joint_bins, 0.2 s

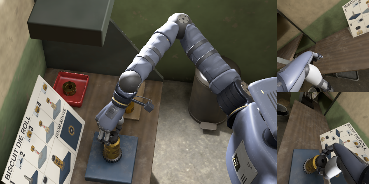R joints 129 67 -122 117 96 -52 15, 497 -243 165, 0 0 -100, 82 57 0, 38, tips 15 20 124, 24 73 125, 6 74 125, -10 41 57, -21 40 52. L joints 98 60 -63 118 78 -97 54, 488 251 272, 0 0 -100, -100 0 0, 96, tips 15 12 123, 21 -106 124, 4 -106 125, -13 -107 122, -28 -104 102. Torso joints 526. Base. Camera 654 611 1520, -17 -59 -79, -97 24 3

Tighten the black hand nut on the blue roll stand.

133 119 125 143 81 106 229 62 128 128 128 128 128 128 128 128 128 128 128 128 128 128 128 128 128 128 128 128 128 128 255 128 128 128 128 128 128 128 128 128 128 128 128 128 128 128 128 128 128 128
